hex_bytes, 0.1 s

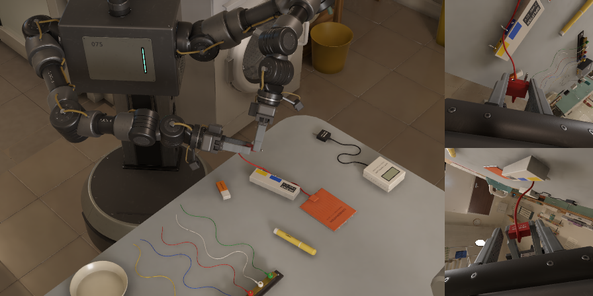R 39 1292 1310, 97 16 -17, 5 55 83, 58. L 69 1286 1313, -25 81 -53, -6 -55 -83, 34. Camera 1402, -1 70 71, 100 2 0

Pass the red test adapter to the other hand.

8007FF807800800800D28800800800800800800D9A
